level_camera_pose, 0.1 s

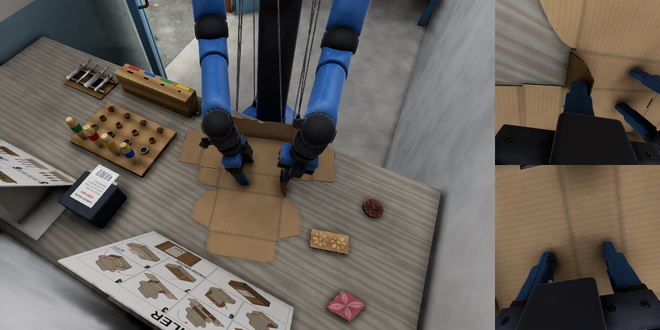R -12 752 426, 30 95 -5, -16 0 -99, 69. L 104 708 384, -20 98 3, -97 -20 16, 0. Base. Camera 770, -1 86 51, 100 1 0
R497688356530595495484500401069 L526677346480598503403480516000 B500500500

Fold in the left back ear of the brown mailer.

R497690356530595495484500401070 L520682346468595505407468515000
